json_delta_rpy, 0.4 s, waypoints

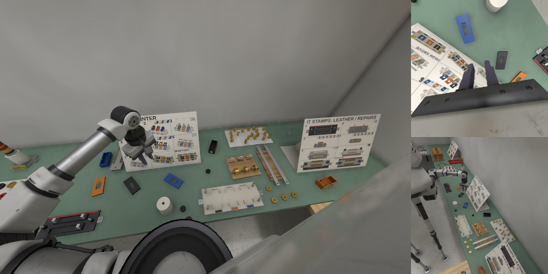R 662 56 199, 0 0 -100, -58 82 0, 24. Base. Head -24 46. Camera 244 -33 691, 64 -29 -72, -41 -91 0

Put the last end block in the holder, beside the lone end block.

{"arm": {"position": {"x": 5.0, "y": -154.8, "z": -7.7}, "rotation": {"roll": -0.4, "pitch": 0.0, "yaw": -13.6}}, "base": {"forward": 0.2, "left": 0.1, "turn_left": 0.0}}
